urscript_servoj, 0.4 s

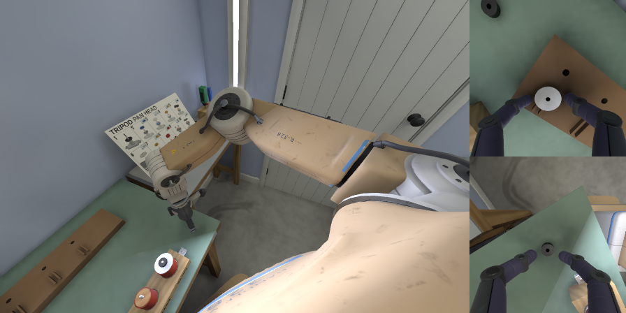R joints 94 -7 -126 76 -54 12 -2, 389 -66 34, -1 0 -100, -100 4 1, 32, tips 0 -24 146, 0 24 147. L joints 94 51 -125 76 -59 9 -85, 405 468 41, 0 0 -100, 93 -37 0, 48, tips 0 33 146, 0 -32 146. Torso joints 585. Base. Camera 85 -47 609, 58 -44 -69, -60 -80 0
servoj([1.6330, -0.1168, -2.2077, 1.3274, -0.9511, 0.2034, -0.0383]) # right
rq_move(191) # right
set_thumb([0.000, -0.024, 0.146]) # right
set_index([0.000, 0.024, 0.147]) # right
servoj([1.6396, 0.8912, -2.1775, 1.3305, -1.0333, 0.1587, -1.4820]) # left
rq_move(158) # left
set_thumb([0.000, 0.033, 0.146]) # left
set_index([0.000, -0.032, 0.146]) # left
set_torso([0.585])
set_base([0.000, 0.000, 0.0000])

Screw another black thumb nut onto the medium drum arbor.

servoj([1.5744, -0.1207, -2.2053, 1.2844, -0.9520, 0.1630, -0.0688]) # right
rq_move(190) # right
set_thumb([0.000, -0.025, 0.146]) # right
set_index([0.000, 0.024, 0.146]) # right
servoj([1.6296, 0.8894, -2.1781, 1.3236, -1.0219, 0.1582, -1.4842]) # left
set_torso([0.587])
set_base([0.000, 0.000, -0.0007])
